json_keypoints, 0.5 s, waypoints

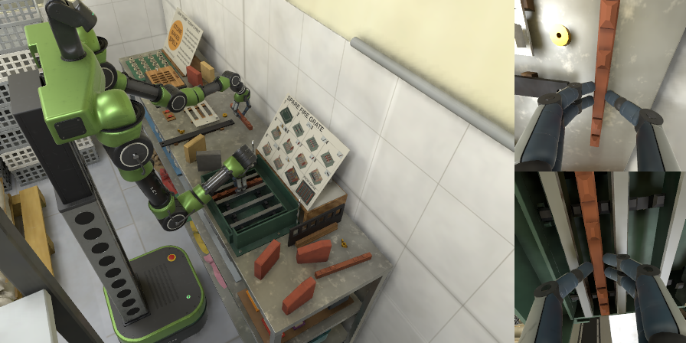R 477 -111 65, -2 -4 -100, -1 -100 4, 14, tips 0 -19 145, 12 12 146, -12 13 146. L 742 389 36, -9 -1 -100, 100 1 -9, 12, tips 0 15 144, 12 -15 146, -12 -15 146. Base. Camera 29 -1093 1247, 34 62 -71, 88 -48 1
{"right": {"points": [480.0, -106.5, 185.0, 477.6, -94.0, 64.5, 477.2, -128.4, 65.8], "thumb": [0.0, -18.9, 144.9], "index": [11.5, 12.3, 145.9], "middle": [-11.5, 12.9, 146.2]}, "left": {"points": [752.9, 389.6, 155.8, 758.4, 388.9, 34.9, 726.2, 388.6, 37.7], "thumb": [0.0, 14.5, 144.4], "index": [11.5, -14.8, 145.8], "middle": [-11.5, -14.8, 146.1]}, "base": [0.0, 0.0, 0.000]}

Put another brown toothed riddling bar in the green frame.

{"right": {"points": [479.1, -107.7, 190.1, 476.6, -93.0, 69.5, 476.1, -131.3, 70.9], "thumb": [0.0, -19.4, 144.7], "index": [11.5, 12.9, 145.7], "middle": [-11.5, 13.6, 146.1]}, "left": {"points": [745.0, 374.5, 241.4, 743.8, 374.4, 121.0, 723.9, 374.4, 122.9], "thumb": [0.0, -5.4, 135.0], "index": [11.5, 0.6, 139.3], "middle": [-11.5, 1.6, 139.4]}, "base": [0.0, -0.1, 0.000]}
